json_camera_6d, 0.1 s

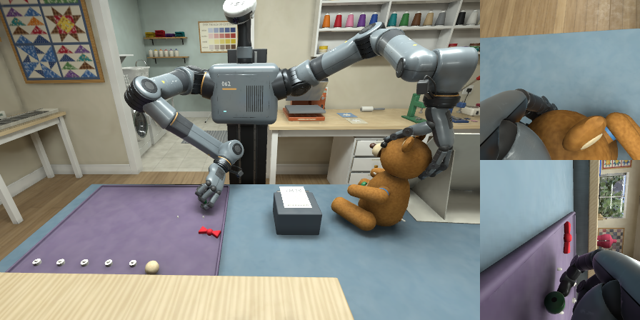R -138 141 776, -72 69 7, 19 29 -94, 20, tips 17 21 107, 26 71 109, 6 43 74, -13 40 66. L 434 -9 606, -36 57 74, -56 -77 32, 96, tips 17 14 121, 29 -105 123, 6 -108 124, -17 -97 121. Base. Camera 469, -2 -91 -42
{"right": {"position": [-0.138, 0.141, 0.776], "rotation": [0.668, 0.660, 0.344, 0.195, 0.292, -0.936], "gripper": 0.020, "thumb": [0.017, 0.021, 0.107], "index": [0.026, 0.071, 0.109], "middle": [0.006, 0.043, 0.074], "ring": [-0.013, 0.040, 0.066]}, "left": {"position": [0.434, -0.009, 0.606], "rotation": [-0.751, 0.296, -0.590, -0.556, -0.766, 0.322], "gripper": 0.096, "thumb": [0.017, 0.014, 0.121], "index": [0.029, -0.105, 0.123], "middle": [0.006, -0.108, 0.124], "ring": [-0.017, -0.097, 0.121]}, "base": [0.000, 0.000, 0.000]}

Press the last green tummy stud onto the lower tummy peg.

{"right": {"position": [-0.142, 0.143, 0.774], "rotation": [0.700, 0.636, 0.326, 0.196, 0.268, -0.943], "gripper": 0.021, "thumb": [0.017, 0.020, 0.108], "index": [0.026, 0.071, 0.109], "middle": [0.006, 0.043, 0.075], "ring": [-0.013, 0.040, 0.066]}, "left": {"position": [0.434, -0.010, 0.605], "rotation": [-0.751, 0.297, -0.590, -0.556, -0.766, 0.323], "gripper": 0.088, "thumb": [0.018, -0.033, 0.122], "index": [0.025, -0.065, 0.125], "middle": [0.006, -0.081, 0.124], "ring": [-0.016, -0.090, 0.121]}, "base": [0.000, 0.000, 0.000]}
